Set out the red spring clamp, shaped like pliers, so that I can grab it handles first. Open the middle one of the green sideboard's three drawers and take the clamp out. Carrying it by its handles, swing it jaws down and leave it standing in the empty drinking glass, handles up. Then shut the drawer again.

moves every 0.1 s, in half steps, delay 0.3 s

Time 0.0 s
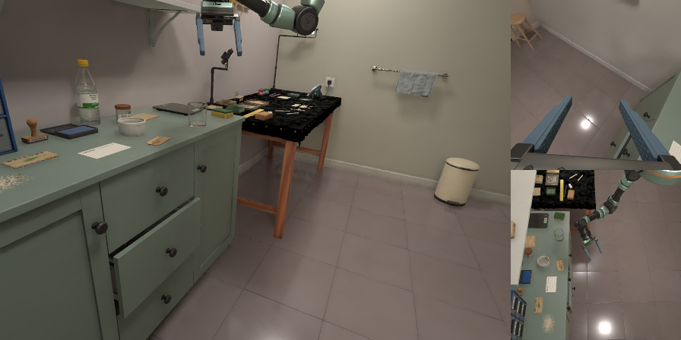C522 R478505444519574435402506479080e534476513

hold
R499504502499504502500
R499510502496510502500
R496518502492518504500
R492526504490524508500
R492532504489530509500
R492534504486532510500
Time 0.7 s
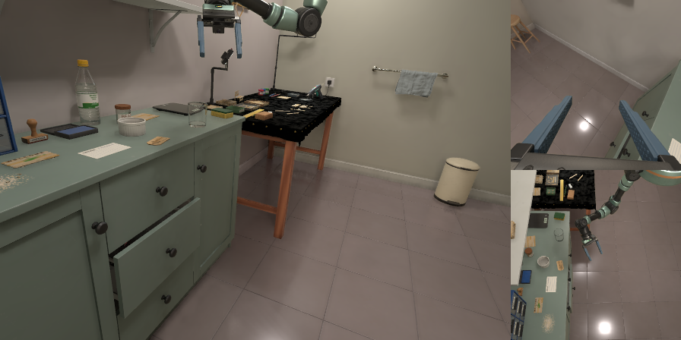C522 R478507445512572432401504486080e540477512

R491534506486534510500
R491534506488534511500
R491532506488534511500
R490532508489534509500
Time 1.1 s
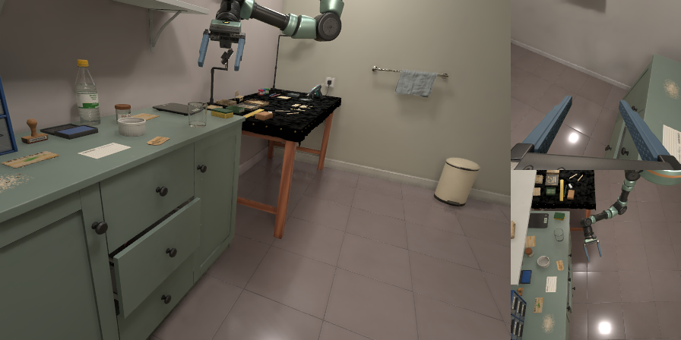C522 R476514446489565425401496511080e557480506

R491532506487534508500
R491530506487534508500
R489528505490534508500
R489528505491536506500
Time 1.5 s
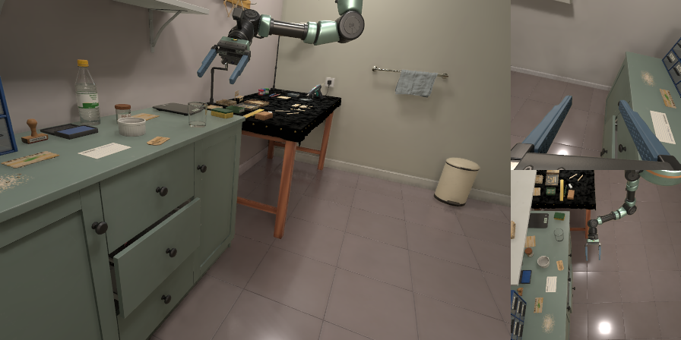C522 R474522447465556425407491537080e571478499

R489526505491536506500
R489528505493536507482
R487526505494536505500
R485522504492536504500
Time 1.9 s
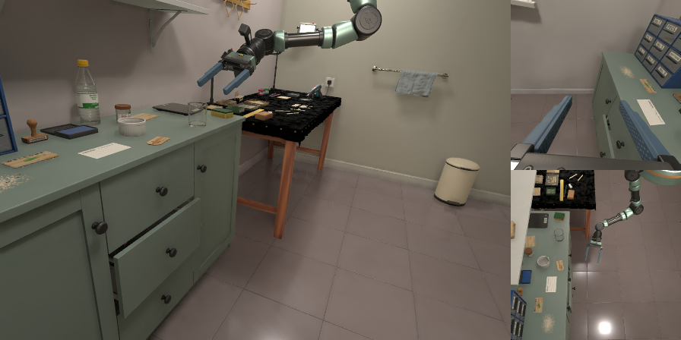C522 R471528449443548433421491561080e580475493

R485520504493538503500e512488472
R487520505494538501500e508490474
R484516506496538499500e501492481
R484514506496536499500e495496489
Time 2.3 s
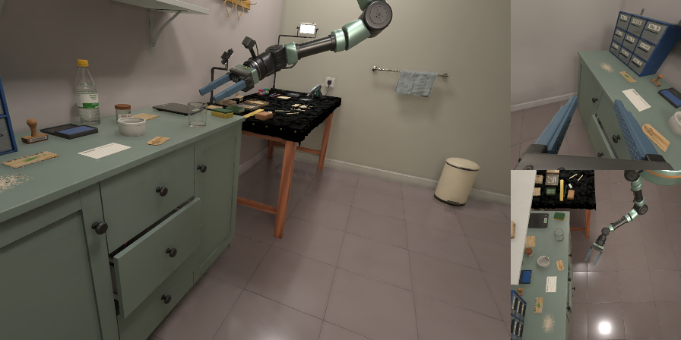C522 R468533450425542450442492581062e584472488

R482512509495536497500e491498484
R479510510497536493500
R480506508497536491500
R480502508496536488500
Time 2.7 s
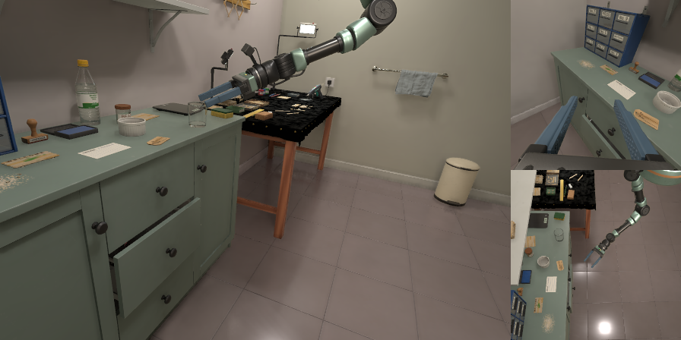C522 R465537451414542471467496594062e583471484

R477498509497536486500
R476496510499534484500
R475492512497532483500
R474490513496532481500
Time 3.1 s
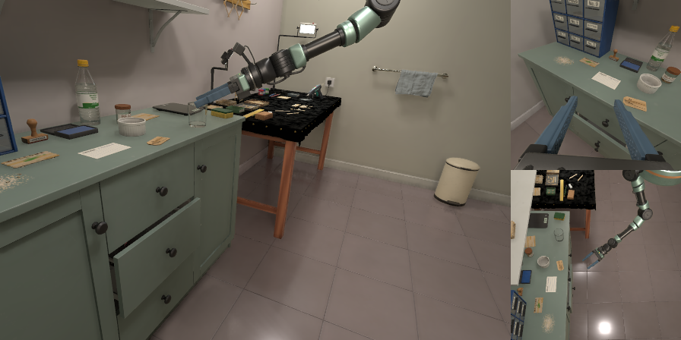C522 R460537453413549495494500600062e577464467

R474488513498530479500
R475486515498530479500
R478488514496526481500
R480488511497522483500e443458480
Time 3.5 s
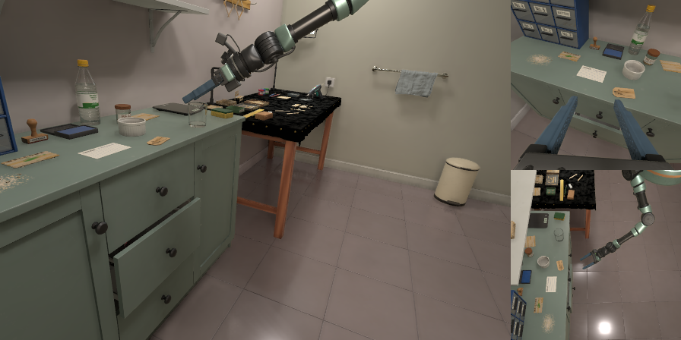C522 R454535456422562514519502598062e562448448

R486490510497518486500e464478492
R490492508497512491500e481492499
R495496504499506494500
hold
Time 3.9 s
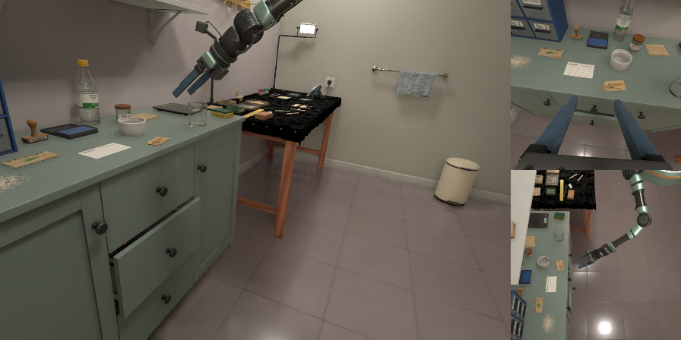C522 R450532458435572525536500593062e550439443

hold
hold
R500504500
R500510500e501512498
R500516500e501518498
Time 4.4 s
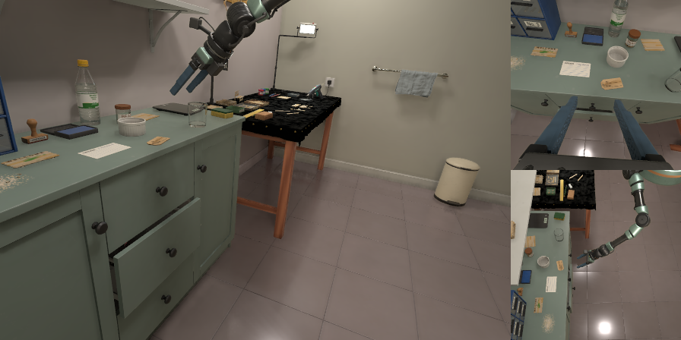C522 R449532459437573526539500592062e548439443

R500522500e501522498
R500528500e500528500
R500534500e500534500
R500540500e500540500
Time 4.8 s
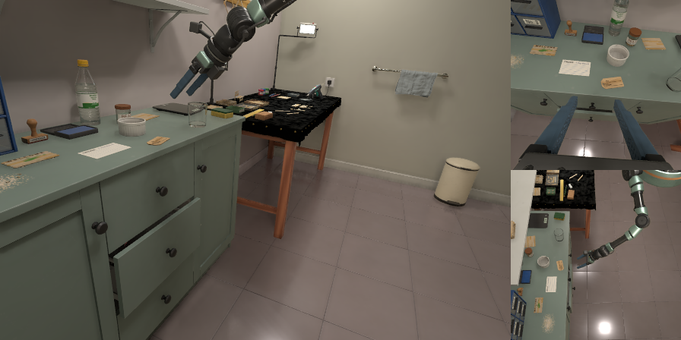C522 R449536459437573526538500592062e549442443

R500546500e501546503
R500550500e501550506
R500546500e499546504
R499540497e500538500
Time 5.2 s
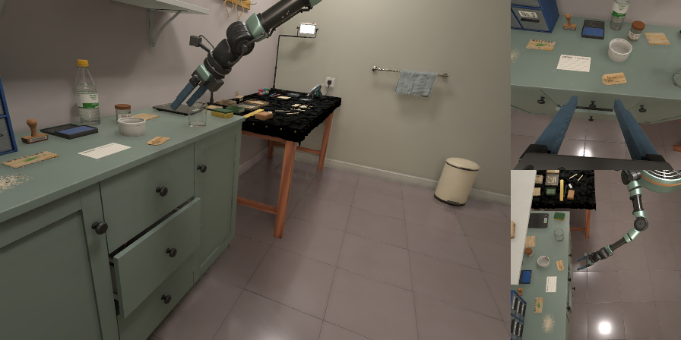C522 R449546459437573526539500592062e549452444

R500540500e500540500
R500540500e500540500
R500536500e499536497
R500540500e500540500
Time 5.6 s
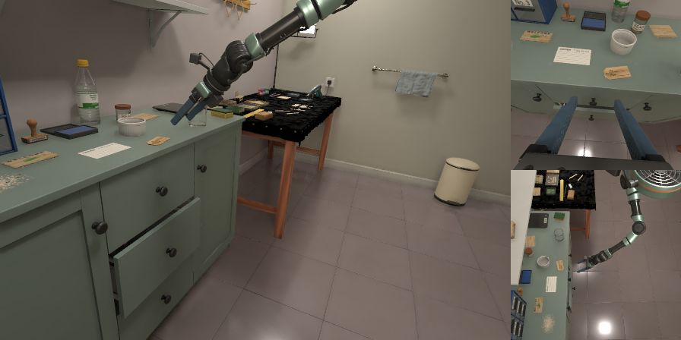C522 R449555459437573526538500592062e549462444

R500540500e500540500
R500540500e500540500
R500540500e500538500
R500538500e500538500
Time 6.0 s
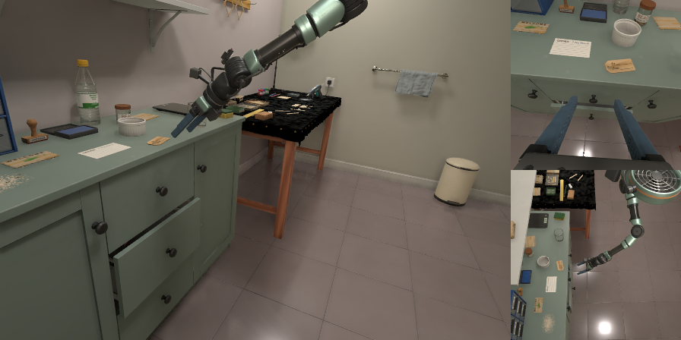C522 R449564459437573526538500592062e549471444

R500536500e501536498
R500540500e500540500
R500542500e500540500
R500538500e500538500
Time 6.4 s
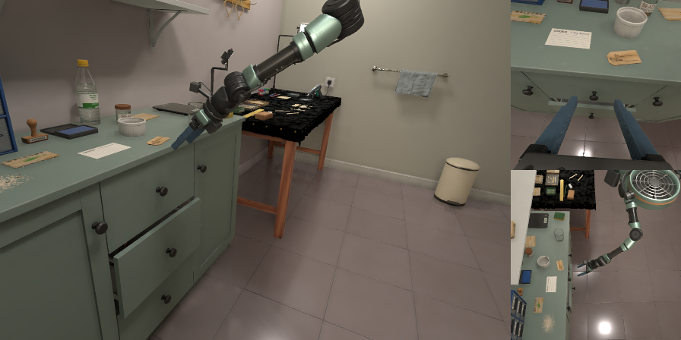C522 R449572459437573526538500592062e549479444

R500538500e500538500
R500538500e500538500
R500538500e500538500
R500538500e500538500
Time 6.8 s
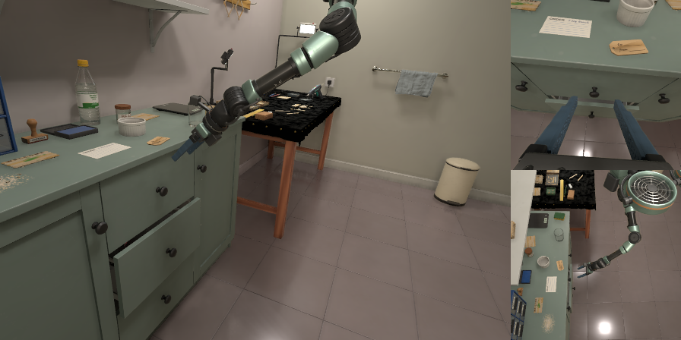C522 R449582459437573526538500592062e549488444

R500538500e500538500
R500538500e500538500
R500538500e500536500
R500538500e500536500
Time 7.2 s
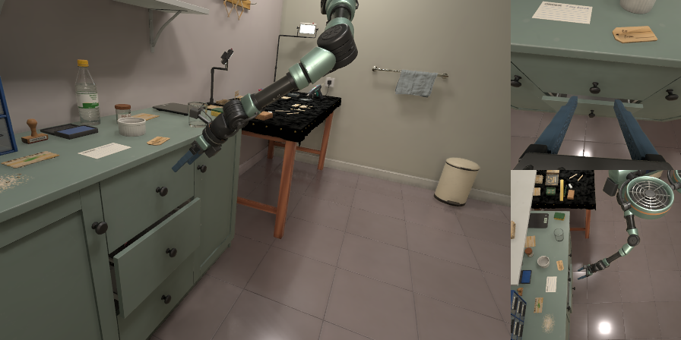C522 R449590459437573526538500592062e549497444

R500536500e501536498
R500538500e501538498
R500542500e500540500
R500538500e500538500
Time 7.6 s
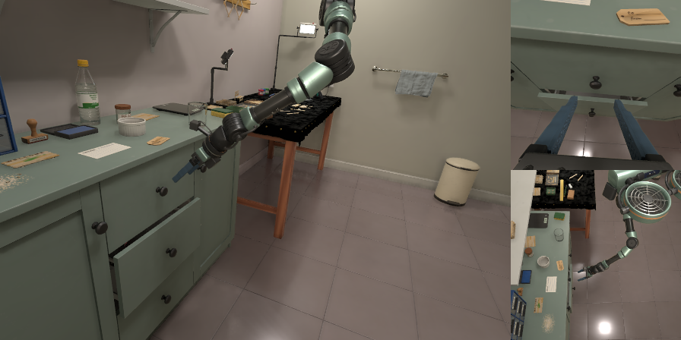C522 R449598459437573526538500592062e549505444

R500538500e500538500
R500538500e500538500
R500538500e500538500
R500536500e501536498
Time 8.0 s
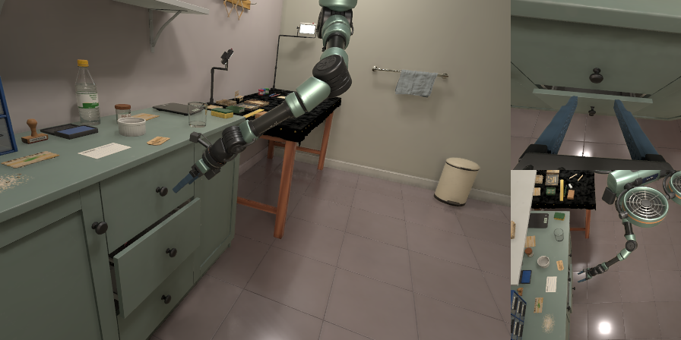C522 R449607459437573526538500592062e549514444

R500538500e501538498
R500542500e500540500
R499542497e500540500
R500540500e500540500
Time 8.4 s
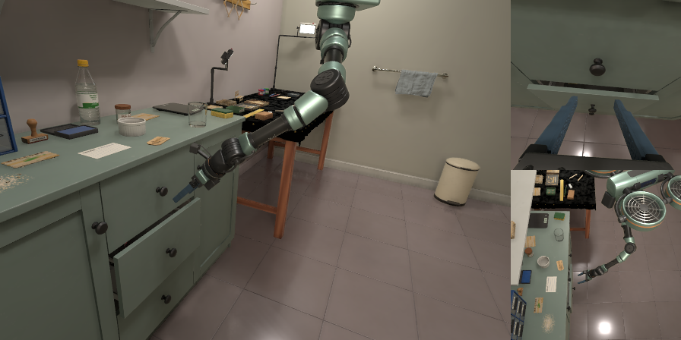C522 R449616459437573526539500592062e549523444

R500540500e500540500
R500538500e501538498
R500532500e501532496
R500526500e500524493
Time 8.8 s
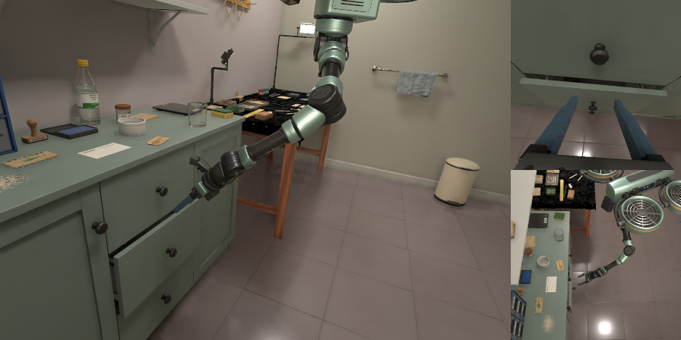C522 R449625459437573526538500592062e549532444

R500520500e499520497
R500514500e500514500
Re502508501
hold
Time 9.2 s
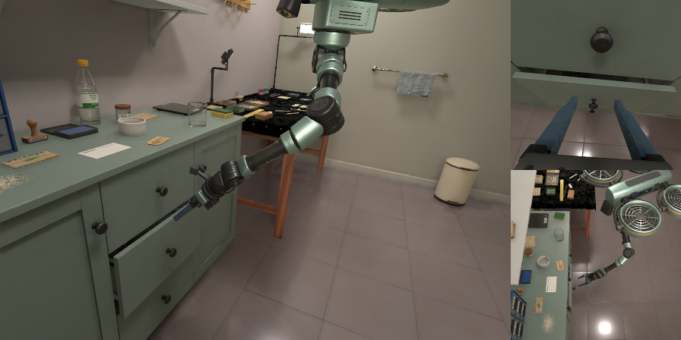C522 R449631459437573526538500592062e549538443

hold
hold
R500502500
R500510500e499508502
R500524500e500522500
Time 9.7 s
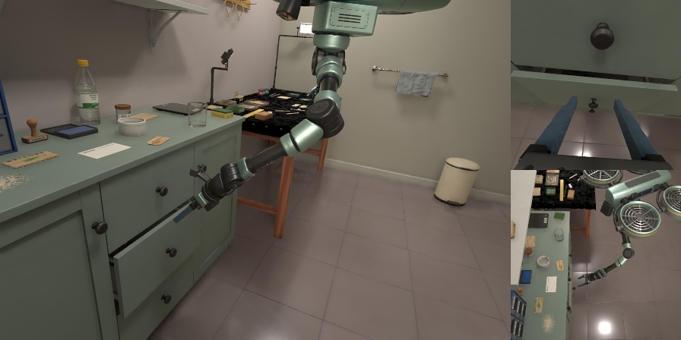C522 R449632459437573526538500592062e549539443

R499536502e500536500
R499546502e501546503
R500552500e501552506
R500550500e501548503
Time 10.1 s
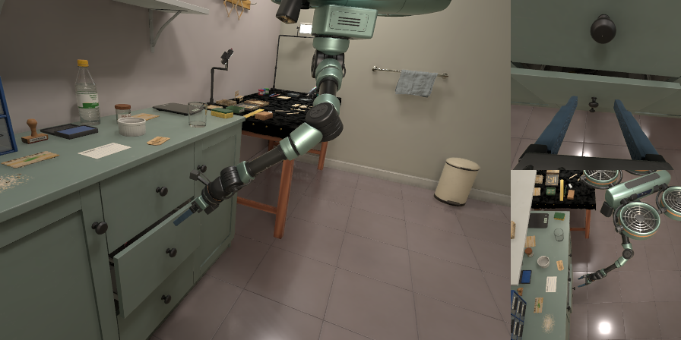C522 R449638459437573526538500592062e549544443

R501544498e500544500
R500540500e500540500
R500538500e500538500
R500538500e500538500
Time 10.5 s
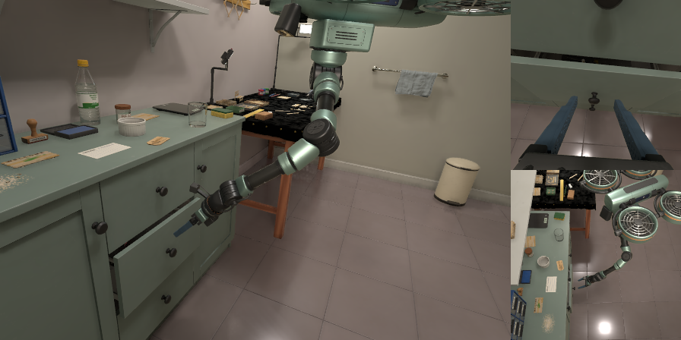C522 R449648459437573526539500592062e549555444

R500538500e500538500
R500538500e500536500
R500538500e500536500
R500534500e499534497
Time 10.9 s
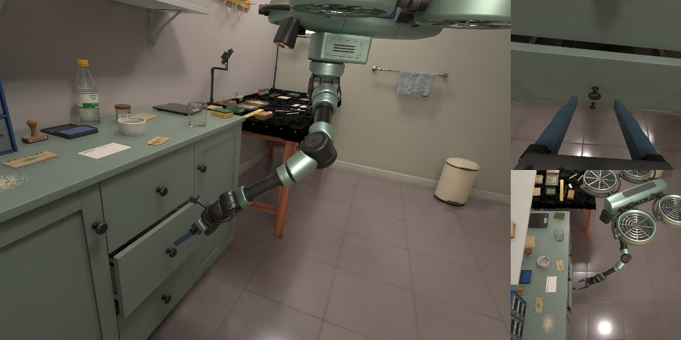C522 R449656459437573526538500592062e549563444

R500524500e500524493
Re502510494
R500502500
hold
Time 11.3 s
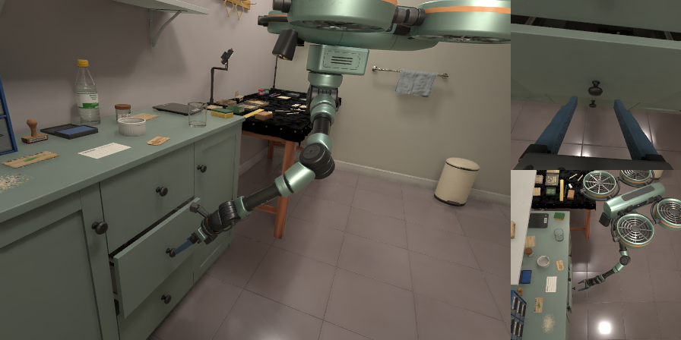C522 R449664459437573526539500592062e549570443

hold
hold
R488514504
R474528509e483540525
R465540515
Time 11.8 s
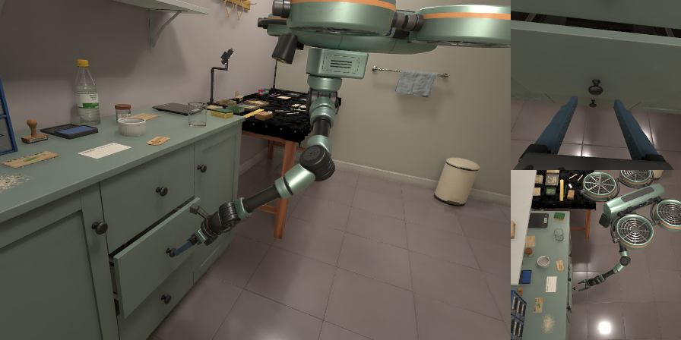C522 R449664459437573526538500592062e549571443

R461544514
R467538513
R476530510
R481522506
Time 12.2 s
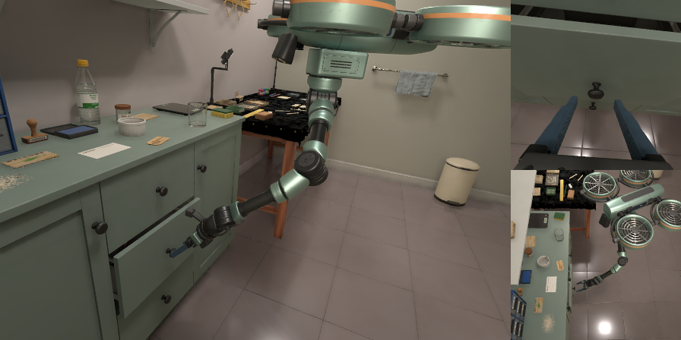C522 R443670461437573527539499592062e542580450

R487518505
R492512504
hold
hold
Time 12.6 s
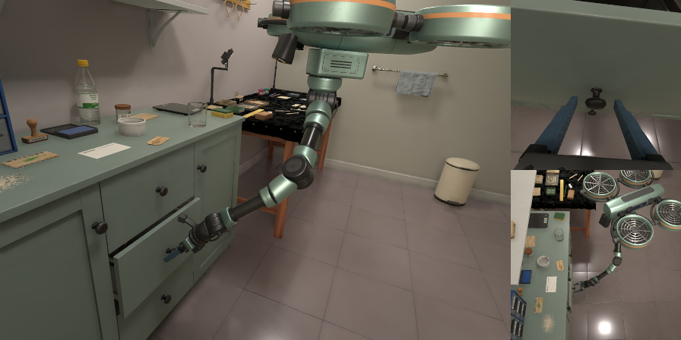C522 R438677463437573527539500592062e537585456

R501500498500500500460
R501500498500500500460
R500500500500500500460
R500500500500500500460
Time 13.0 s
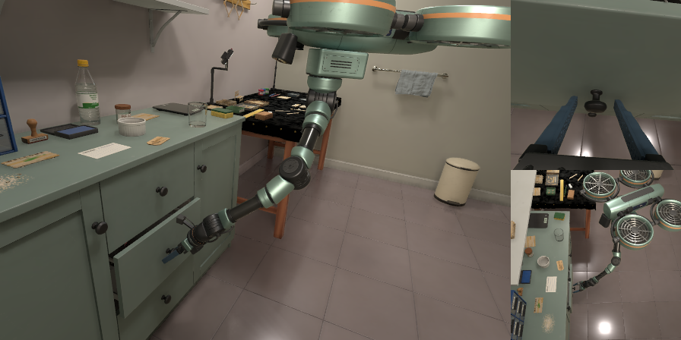C522 R437678464437573526539500592062e536585457

R500500500500500500490
R500500500500500500490
R500500500500500500490
hold
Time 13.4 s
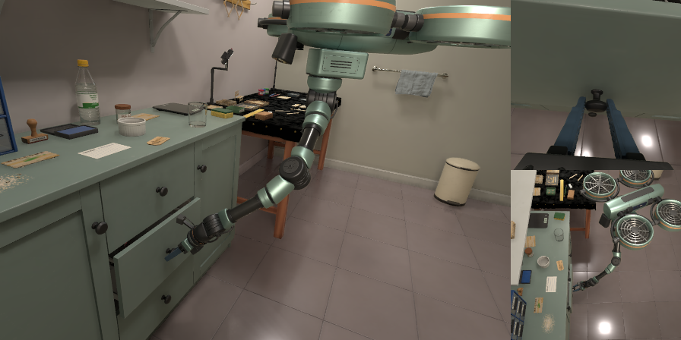C522 R437678464437573526539500592034e537585457

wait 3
R507500497
R517500493
R537500484
R563500475
R585500464
R595500461
R600500460
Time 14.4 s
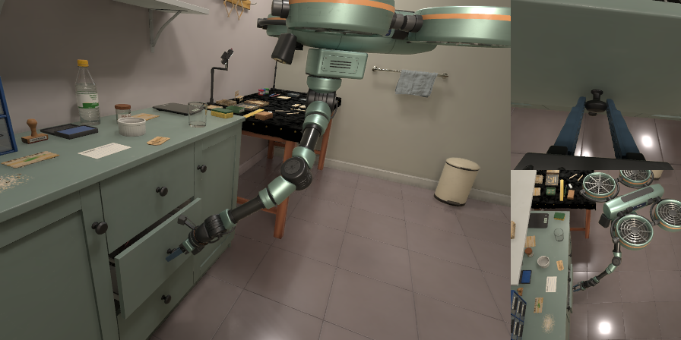C522 R443678461437573526538500592034e541585455

R604500458
R604500458
R603500457
R604500458
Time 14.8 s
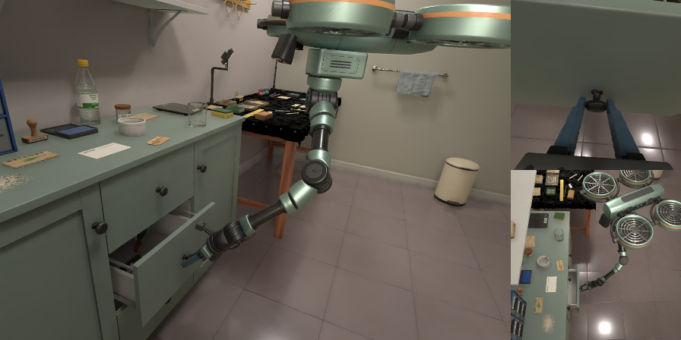C522 R458678455436572526538500592034e557585452

R606500456
R606500456
R607500455499502497500
R608500456
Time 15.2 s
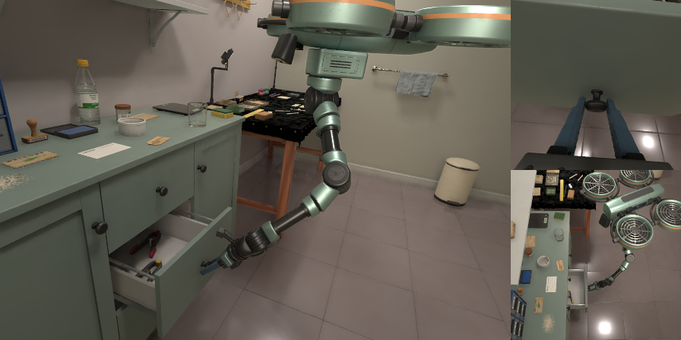C522 R475677448435572526538501592034e571585453

R609502454
R606502456
R603502457
R589502462
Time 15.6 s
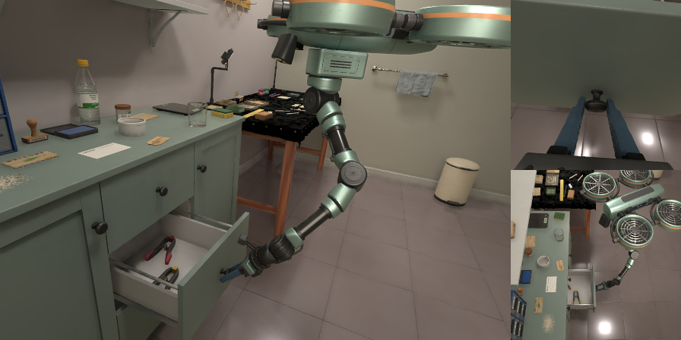C522 R492677441435571527538501592034e582585456

R573502468
R556502475
hold
hold
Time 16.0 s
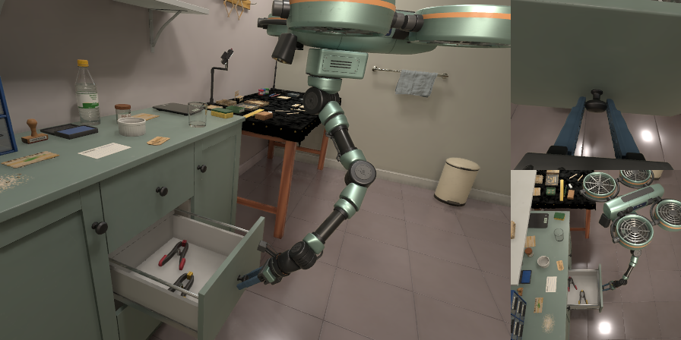C522 R504677436435571527539501592034e588584459

hold
R500500500500500500500
hold
hold
hold
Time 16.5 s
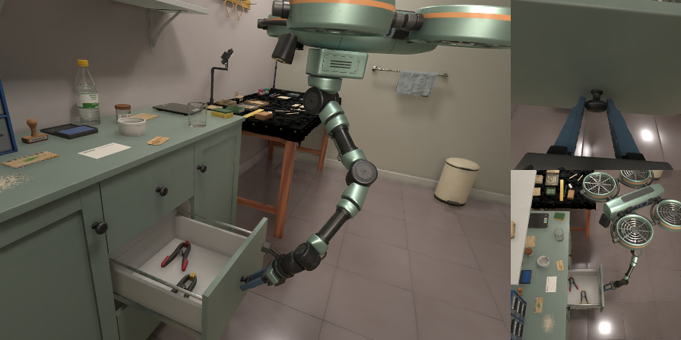C522 R505677435435571527539501592034e588584459

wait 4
R500500500500500500521
hold
hold
hold
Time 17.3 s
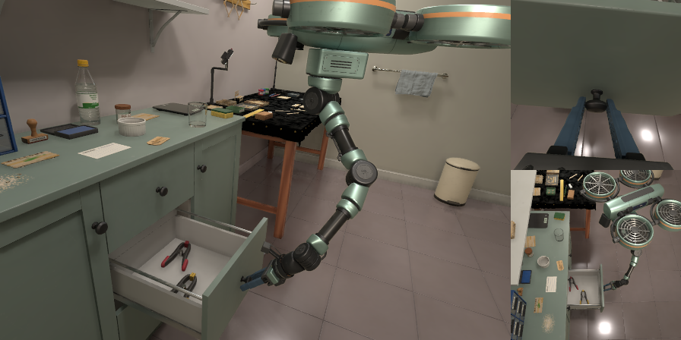C522 R505677435435571527539501592034e588584459

R505496496498500499500
R528482488499500494500
R547466481500498493500e539474500
R541450482505490493500e546476510
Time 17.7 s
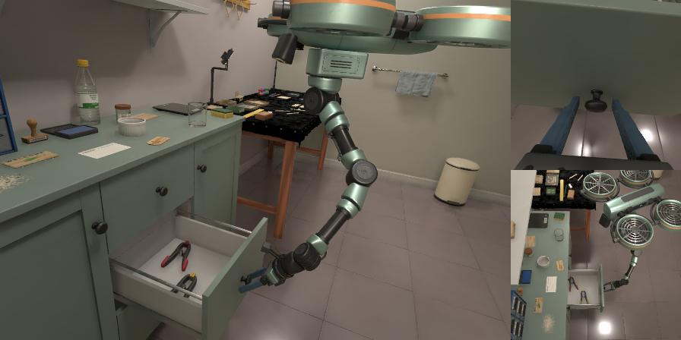C522 R505677435435571527539501592055e589584459

R526438487511482491500e547474513
R517432490515476486500e541474511
R507432493516472484500e535476509
R498432496517470485500e526480508
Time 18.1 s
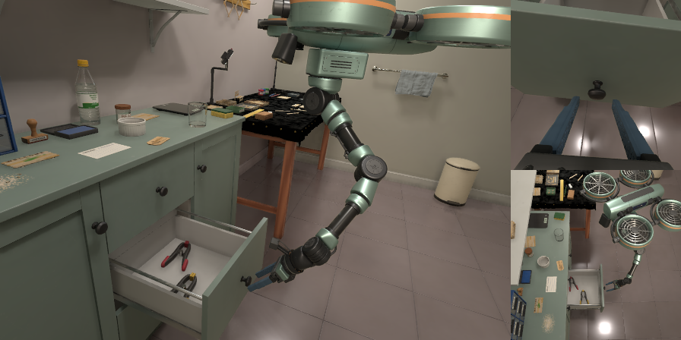C522 R514667431438574525532495595055e598578460

R492434502517470485500e519486508
R486436503517470485500e513492506
R479440505517470485500e504502505
R472446510516468487500e495512504
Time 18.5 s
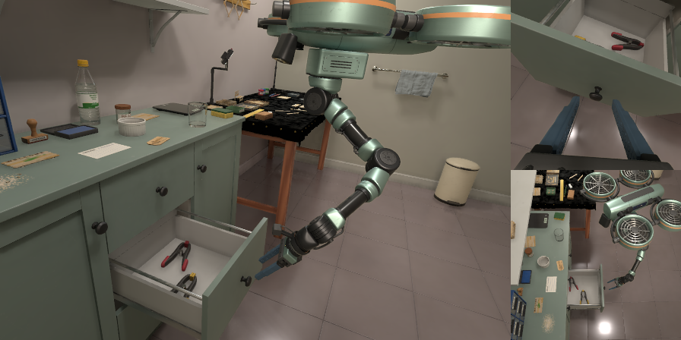C522 R514653430441578521512483598055e605573462

R465452512516468487500e486520503
R460462516516468487500e476530500
R455470520515468486483e466538501
R451480525515468486500e456544501
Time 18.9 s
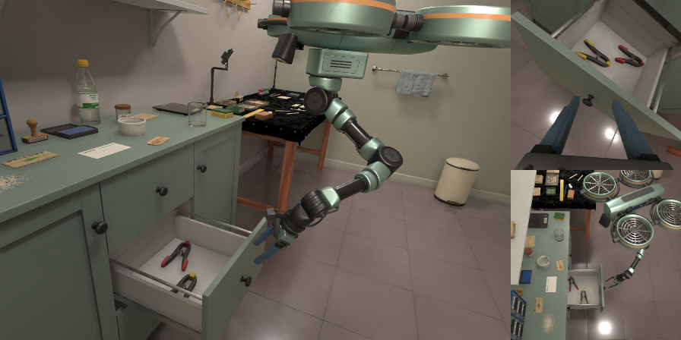C522 R509640432446582517486471595055e604575463

R449488525515468486500e451534493
R446498529515468486500e451520483
R445506530515468486500e450514480
R441514532514468487500
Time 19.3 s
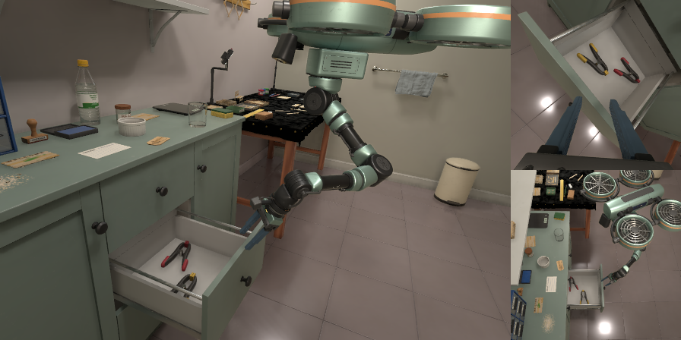C522 R499634437451586514460464584038e595583462

R441522532514466487500
R443528534514466487500
R442536535514468487500
R443544536512468486500e435514492
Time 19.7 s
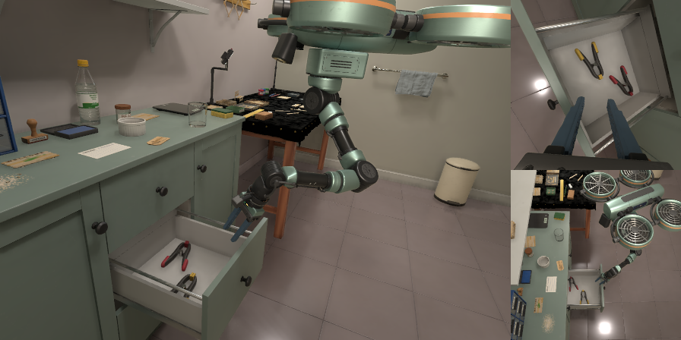C522 R486636444458590512437461568038e583586458

R445550537512466486500
R446556536512466486500
R446560536512466486500
R448564537511468488500
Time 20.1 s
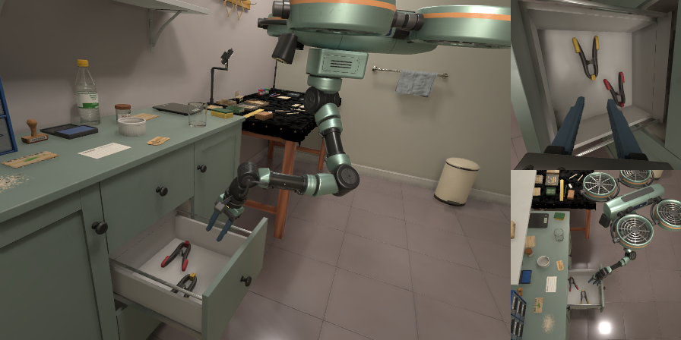C522 R474645452465593512419463546038e568590457

R449566538511468488500
R449566538511466488500
R451564539511468488500
R457554534510472490500
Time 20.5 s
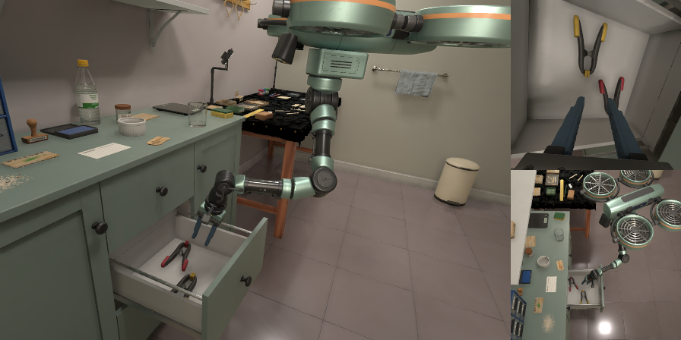C522 R462659460472595512407470520038e552594461

R465542527507476493500
R475530519503484495500
R484518513502490497500
R494508505
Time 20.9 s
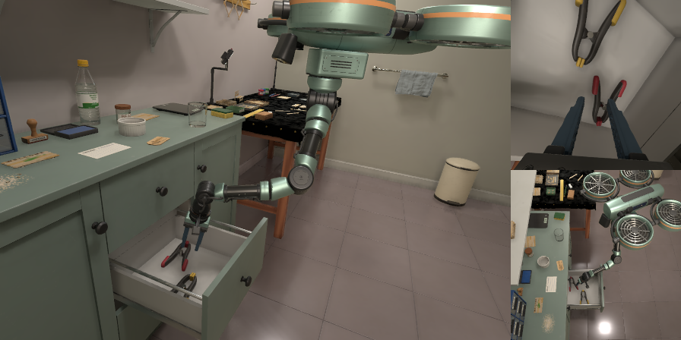C522 R452672468478597514402479495038e538594465

R497502501e500506507
Re503506507
hold
R500502500
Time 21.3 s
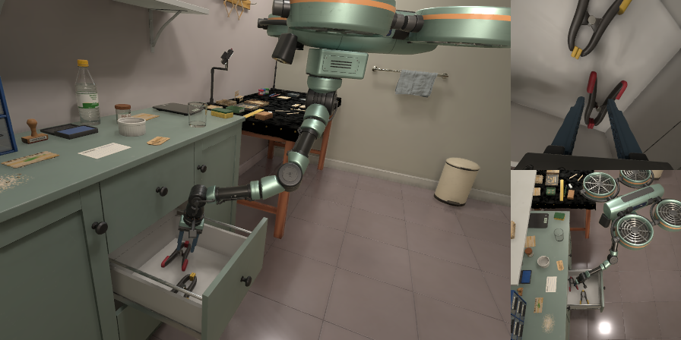C522 R449676471479597514403481489038e534594467

R498520499
R497538498497502501500
R497546498496504499500
R497548498496504499500
